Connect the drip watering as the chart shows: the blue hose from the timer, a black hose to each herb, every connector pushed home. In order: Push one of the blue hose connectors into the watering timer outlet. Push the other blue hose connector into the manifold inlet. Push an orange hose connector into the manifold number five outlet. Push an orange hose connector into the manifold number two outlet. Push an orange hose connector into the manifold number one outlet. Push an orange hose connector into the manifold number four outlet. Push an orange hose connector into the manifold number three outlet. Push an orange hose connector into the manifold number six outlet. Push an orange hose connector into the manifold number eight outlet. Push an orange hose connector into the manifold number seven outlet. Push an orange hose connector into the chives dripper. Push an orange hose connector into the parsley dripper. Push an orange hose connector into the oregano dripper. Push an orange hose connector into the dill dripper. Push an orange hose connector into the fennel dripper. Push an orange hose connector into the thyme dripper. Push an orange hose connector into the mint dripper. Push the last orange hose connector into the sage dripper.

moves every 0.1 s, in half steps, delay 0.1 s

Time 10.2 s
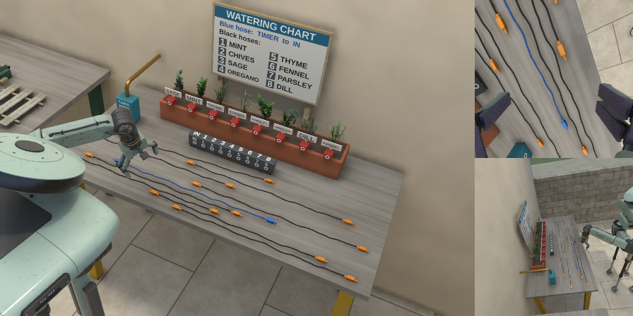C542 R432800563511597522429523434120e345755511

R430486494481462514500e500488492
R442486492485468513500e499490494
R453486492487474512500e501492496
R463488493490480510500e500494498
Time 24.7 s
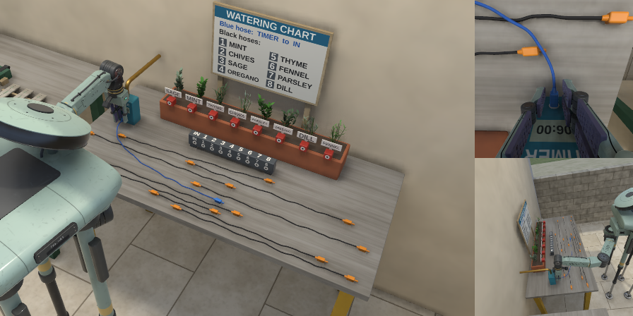C542 R399818651504600508409500541026e359774566

R518458471500516502500
R540458453498526502500e490480490
R562474437498532502500e488486489
R571492429498534502500e489494492
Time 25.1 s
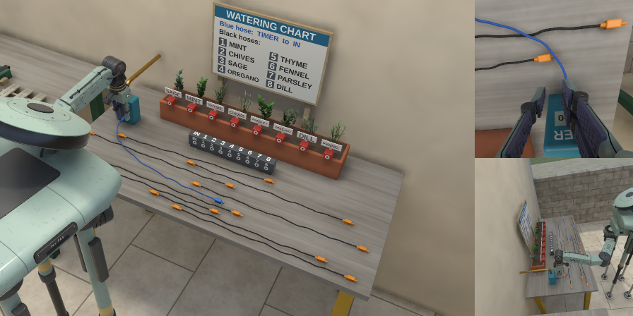C542 R404809644504600507415500553026e358771565

R578502426498534500500e491504494
R581502424498534500500e498502500
R579502424498534502500
R581502422496536501500
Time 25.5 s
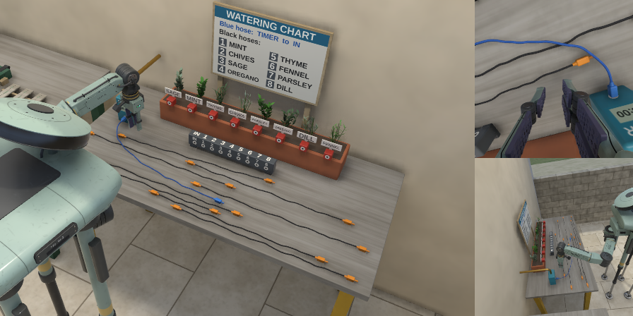C542 R420809629504600505431499572026e356770563

R581502422496536499500e516502511
R578502426498534500500
R579500424498534502500
R579500424498534502500e534500521
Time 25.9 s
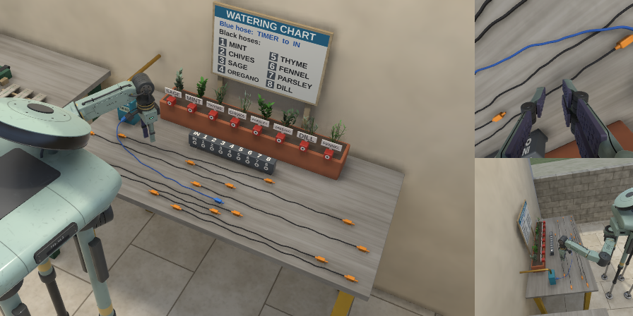C542 R437810613505600503451499587026e358771565

R581502424498536502500e538496522
R581502424498536500500e540470516
R581502424498536500500e542464515
R579500424498534502500e549472518
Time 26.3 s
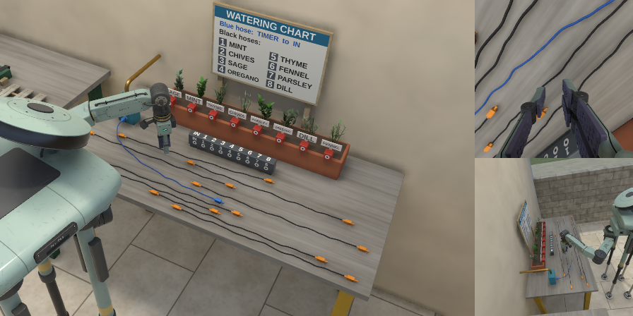C542 R454810597504600501475500597026e366768569

R579500422498534502500e559486522
R578502426500534502500e565492523
R579502424500536500500e571496522
R579500424498534500500e575496521
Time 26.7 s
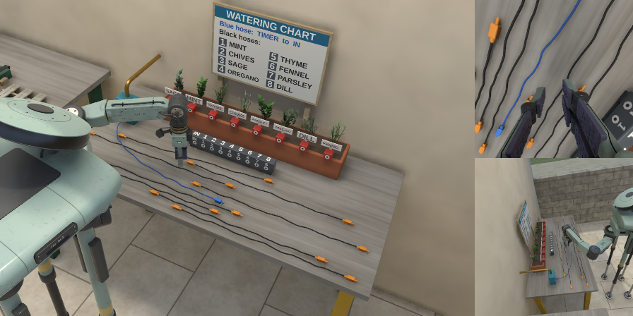C542 R472810579502600500503500600026e382764574

R579500424498534500500e582496519
R580500426500534502500e587496515
R581502424500536502500e594496511
R576502428500534500500e589496506
